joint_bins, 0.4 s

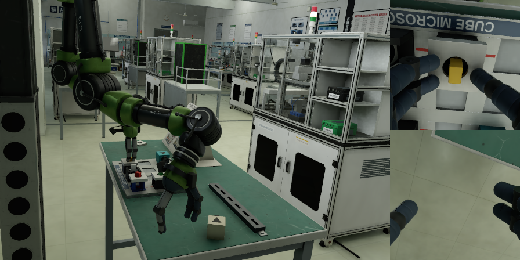R joints 50 2 88 -39 -99 -78, 267 -549 127, 0 0 -100, 91 42 0, 76, tips 0 -47 145, 12 46 147, -12 46 147. L joints -46 -13 94 -28 -109 -46, 276 85 74, 0 -1 -100, 0 100 -1, 30, tips 0 24 145, 12 -23 147, -12 -23 147. Torso joints 835. Base. Camera 17 -1213 530, 38 89 -24, 93 -37 7

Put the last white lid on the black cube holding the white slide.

128 128 127 128 128 129 154 128 128 128 128 128 128 128 128 128 128 128 128 128 128 127 60 128 128 128 128 128 128 128 128 128 129 128 128 128
